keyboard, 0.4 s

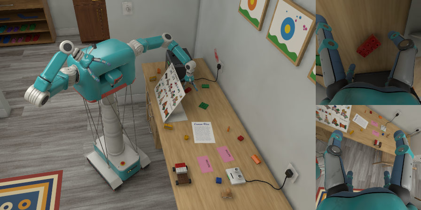R -301 803 1180, 75 67 -1, -15 16 -98, 126, tips 0 -73 123, 72 0 123, 0 72 123, -72 0 123. L 272 1364 1773, 0 100 -1, -68 -1 -73, 106, tips 0 60 123, 94 0 111, 0 -60 123, -95 0 110. Base. Camera 1412, 1 67 75, 100 -1 0

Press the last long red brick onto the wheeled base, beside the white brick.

L> f22 w1 x30 thumb 0 -6 0 middle 0 14 0
